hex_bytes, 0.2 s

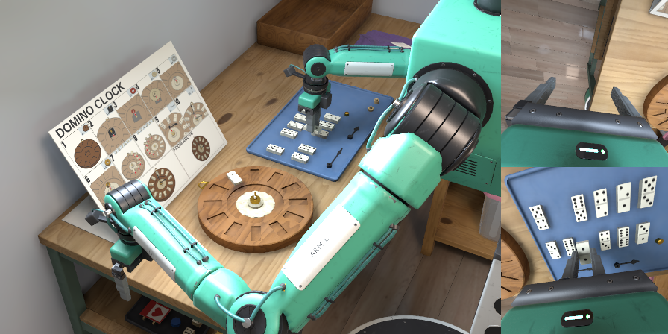R 158 1080 1487, 0 100 0, 52 0 86, 23. L -247 1033 894, 0 100 0, 49 0 87, 110. Base. Camera 1155, -1 64 77, 100 2 0

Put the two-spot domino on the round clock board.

85568E7107FF7FA99CDD5800800800800800800000800800800
